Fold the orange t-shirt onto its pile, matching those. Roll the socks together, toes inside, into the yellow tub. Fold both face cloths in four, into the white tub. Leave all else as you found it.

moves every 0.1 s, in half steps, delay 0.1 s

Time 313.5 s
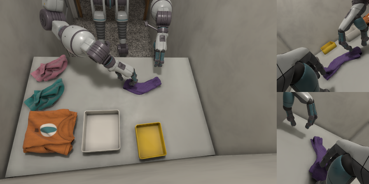C565 R505695358513599496595486473041t521527653i530589654m506589655e392672437 L549688391502593463496537593042t521473653i530411655m506411655e557674546

R500508500
hold
hold
R500504500
R500510500
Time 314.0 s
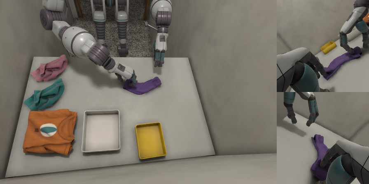C565 R505697358513599496595486473041t521527653i530589654m506589655e392672438 L549688391502593463496537593042t521473653i530411655m506411655e557674546

R500514500
R500512500
R500508500
hold
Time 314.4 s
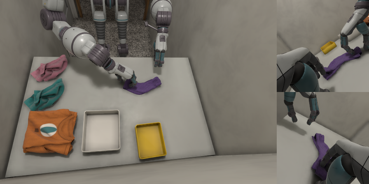C565 R505700358513599496595486473041t521527653i530589654m506589655e392672438 L550688391502593463496537593042t521473653i530411655m506411655e557674546

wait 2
R500504500
hold
R500506500
hold
Rm500501500
hold
Rt500502500m500498500
R502504500498500498500t500504500i500496500m500495500
R504504499
